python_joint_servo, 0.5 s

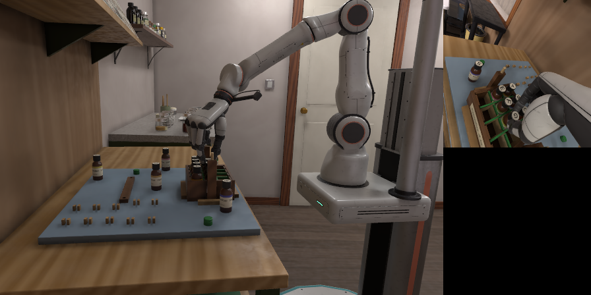R joints 12 -3 126 35 47 -95, 535 20 118, 2 1 -100, 79 61 2, 7, tips 22 46 176, 22 85 178, 10 64 89, -14 61 80, -31 59 72. Torso joints 484. Base. Camera 626 1004 365, -13 -97 -21, -99 13 2
arm.servo_j([0.216, -0.049, 2.200, 0.611, 0.819, -1.660])
arm.gripper.move(0.007)
arm.move_thumb(0.022, 0.046, 0.176)
arm.move_index(0.022, 0.085, 0.178)
arm.move_middle(0.010, 0.064, 0.089)
arm.move_ring(-0.014, 0.061, 0.080)
arm.move_little(-0.031, 0.059, 0.072)
torso.move(0.484)
base.move(0.000, 0.000, 0.000)

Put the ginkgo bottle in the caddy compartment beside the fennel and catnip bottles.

arm.servo_j([0.214, -0.045, 2.206, 0.623, 0.808, -1.668])
arm.gripper.move(0.000)
arm.move_thumb(0.023, 0.055, 0.174)
arm.move_index(0.023, 0.077, 0.176)
arm.move_ring(-0.014, 0.061, 0.079)
arm.move_little(-0.030, 0.059, 0.073)
